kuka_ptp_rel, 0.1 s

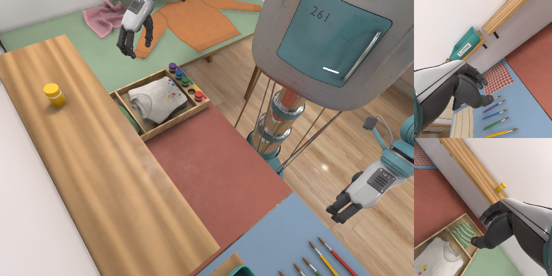R joints -33 49 34 131 48 -69 18, 320 -433 355, 1 0 -100, 100 -8 1, 47, tips 15 16 124, 21 78 125, 4 78 125. L joints 27 56 -48 131 24 -71 53, 402 216 334, 8 -1 -100, -98 17 -8, 28, tips 15 -25 124, 21 -68 125, 4 -69 125. Torso joints 516. Base. Camera 740 12 866, -48 -21 -85, -55 83 11

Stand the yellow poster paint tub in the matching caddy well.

R: PTP_REL {A1 3.95, A2 3.16, A3 -2.51, A4 -1.79, A5 1.00, A6 -0.92, A7 1.93}
R: GRIP(47.0)
L: GRIP(28.0)
